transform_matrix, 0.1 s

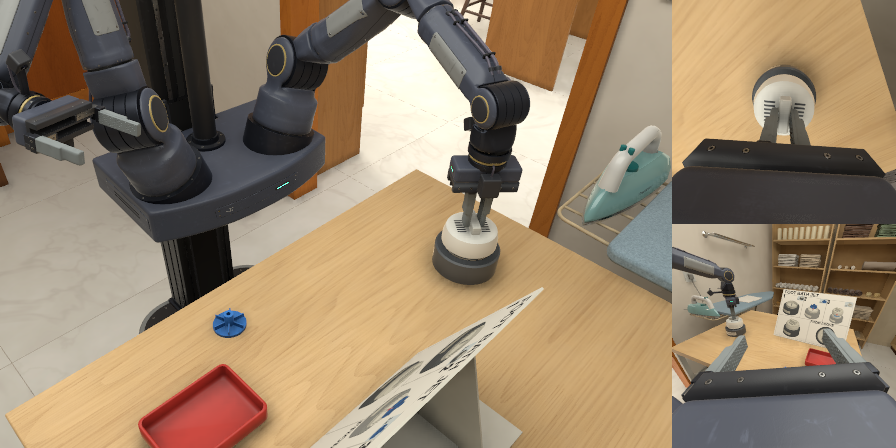R 245 -318 1132, 91 40 -7, 40 -90 14, 110. L 600 163 952, 0 -1 -100, 63 78 0, 15. Base. Camera 1019 -581 1591, -56 54 -63, 68 74 3
right matrix: 0.011 0.403 0.915 0.245 0.153 -0.905 0.397 -0.318 0.988 0.135 -0.072 1.132; gripper: 0.110
left matrix: -0.777 0.630 0.001 0.600 0.630 0.777 -0.006 0.163 -0.005 -0.004 -1.000 0.952; gripper: 0.015
base: 0.000 0.000 0.000

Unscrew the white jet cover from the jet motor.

right matrix: 0.010 0.404 0.915 0.245 0.153 -0.905 0.398 -0.318 0.988 0.136 -0.071 1.132
left matrix: -0.980 0.200 0.001 0.600 0.200 0.980 0.004 0.163 -0.001 0.004 -1.000 0.952; gripper: 0.000
